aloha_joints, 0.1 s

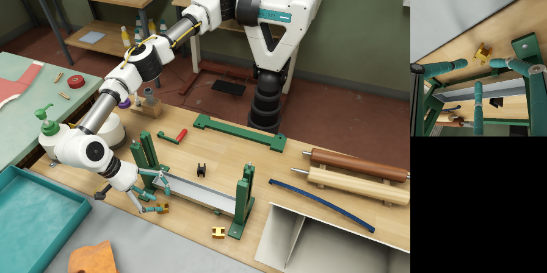R joints 85 20 -81 29 -75 95 -23, 696 -117 62, -24 38 -89, -85 -53 0, 45, tips 0 -29 200, 25 14 200, -25 14 200. Torso joints 289. Base. Camera 994 237 830, -57 -34 -75, -46 89 -5
[1.483, 0.354, -1.410, 0.504, -1.311, 1.666, -0.409, 0.25, 0.000, -0.029, 0.200, 0.025, 0.014, 0.200, -0.025, 0.014, 0.200, 0.289, 0.000, 0.000, 0.000]

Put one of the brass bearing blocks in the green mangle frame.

[1.479, 0.354, -1.411, 0.505, -1.311, 1.662, -0.410, 0.26, 0.000, -0.028, 0.200, 0.025, 0.015, 0.200, -0.025, 0.014, 0.200, 0.289, 0.000, 0.000, 0.000]
